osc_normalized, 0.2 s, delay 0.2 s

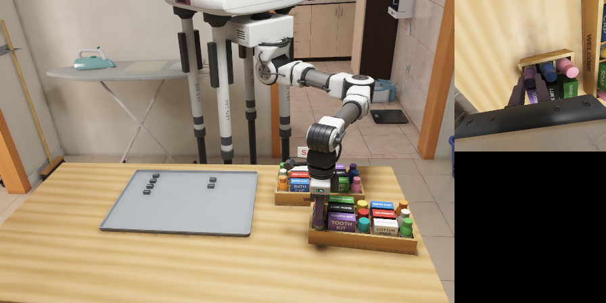R 771 -260 97, 1 0 -100, -70 71 -1, 20. Base. Camera 1364 -864 759, -76 43 -49, 53 85 -7

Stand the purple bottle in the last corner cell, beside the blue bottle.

[-0.001, -0.003, 0.002, 0.000, 0.000, 0.000, 0.79, 0.000, 0.000, 0.000]
